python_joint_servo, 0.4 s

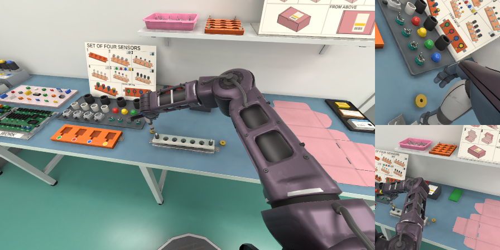R joints 98 8 -118 77 65 -51 77, 604 51 61, -1 0 -100, 99 15 -1, 55, tips 12 5 105, 20 73 106, 5 73 105, -8 34 55, -18 33 50. Torso joints 600. Base. Head -12 46. Camera 131 -17 522, 68 -14 -72, -21 -98 0
arm.servo_j([1.705, 0.140, -2.057, 1.338, 1.143, -0.882, 1.337])
arm.gripper.move(0.055)
arm.move_thumb(0.012, 0.005, 0.105)
arm.move_index(0.020, 0.073, 0.106)
arm.move_middle(0.005, 0.073, 0.105)
arm.move_ring(-0.008, 0.034, 0.055)
arm.move_little(-0.018, 0.033, 0.050)
torso.move(0.600)
base.move(0.000, 0.000, 0.000)
head.move(-0.209, 0.803)

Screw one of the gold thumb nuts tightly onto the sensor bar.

arm.servo_j([1.653, 0.125, -2.056, 1.296, 1.099, -0.856, 1.329])
arm.move_thumb(0.012, 0.006, 0.105)
arm.move_ring(-0.008, 0.033, 0.056)
torso.move(0.601)
